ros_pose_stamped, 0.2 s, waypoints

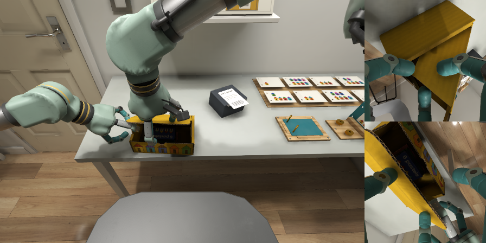R 411 74 185, 18 -1 -98, -44 89 -9, 79, tips 0 -47 147, 40 23 146, -42 23 147. L 470 173 98, 33 -54 -78, 94 24 24, 33, tips 0 24 132, 20 -11 132, -23 -14 132. Base. Head 0 47. Camera 105 2 530, 68 0 -73, 0 -100 0
right_pose: {position: {x: 0.4107, y: 0.0737, z: 0.1849}, orientation: {x: -0.228, y: 0.970, z: -0.024, w: 0.086}}
right_gripper: {position: 0.0786}
right_thumb: {thumb_x: 0.0000, thumb_y: -0.0475, thumb_z: 0.1467}
right_index: {index_x: 0.0404, index_y: 0.0233, index_z: 0.1463}
right_middle: {middle_x: -0.0417, middle_y: 0.0233, middle_z: 0.1469}
left_pose: {position: {x: 0.4703, y: 0.1728, z: 0.0975}, orientation: {x: 0.609, y: 0.719, z: -0.104, w: 0.318}}
left_gripper: {position: 0.0329}
left_thumb: {thumb_x: 0.0000, thumb_y: 0.0239, thumb_z: 0.1325}
left_index: {index_x: 0.0200, index_y: -0.0114, index_z: 0.1324}
left_middle: {middle_x: -0.0225, middle_y: -0.0140, middle_z: 0.1315}
base: {forward: 0.0000, left: 0.0000, turn_left: 0.000}
head: {pan: 0.000, tilt: 0.821}

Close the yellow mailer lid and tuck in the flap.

right_pose: {position: {x: 0.4098, y: 0.0737, z: 0.1833}, orientation: {x: -0.229, y: 0.969, z: -0.026, w: 0.083}}
right_gripper: {position: 0.0775}
right_thumb: {thumb_x: 0.0000, thumb_y: -0.0475, thumb_z: 0.1464}
right_index: {index_x: 0.0408, index_y: 0.0234, index_z: 0.1463}
right_middle: {middle_x: -0.0387, middle_y: 0.0243, middle_z: 0.1469}
left_pose: {position: {x: 0.4592, y: 0.2068, z: 0.1191}, orientation: {x: 0.608, y: 0.721, z: -0.104, w: 0.315}}
left_gripper: {position: 0.0401}
left_thumb: {thumb_x: 0.0000, thumb_y: 0.0269, thumb_z: 0.1325}
left_index: {index_x: 0.0240, index_y: -0.0133, index_z: 0.1324}
left_middle: {middle_x: -0.0275, middle_y: -0.0150, middle_z: 0.1325}
base: {forward: 0.0000, left: 0.0001, turn_left: 0.000}
head: {pan: -0.002, tilt: 0.821}
